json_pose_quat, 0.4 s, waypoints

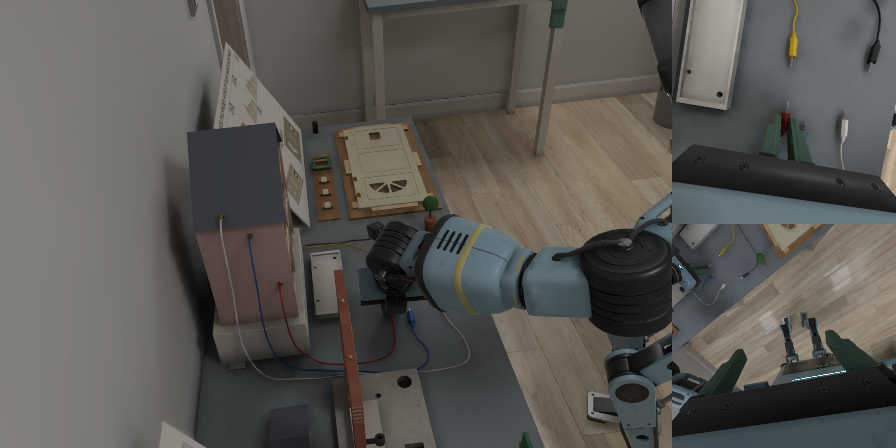R 360 67 446, 0 0 -100, 0 -100 0, 110. L 574 361 21, 12 -35 -93, -95 -32 0, 11. Camera 411 1080 793, 26 -74 -62, -96 -27 -8
{"right": {"position": [0.360, 0.067, 0.446], "rotation": [0.000, -1.000, 0.000, 0.000], "gripper": 0.110}, "left": {"position": [0.574, 0.361, 0.021], "rotation": [0.110, 0.797, -0.573, 0.155], "gripper": 0.011}}

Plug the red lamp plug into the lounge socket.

{"right": {"position": [0.359, 0.067, 0.447]}, "left": {"position": [0.591, 0.354, 0.068], "rotation": [0.072, 0.907, -0.376, 0.176], "gripper": 0.000}}
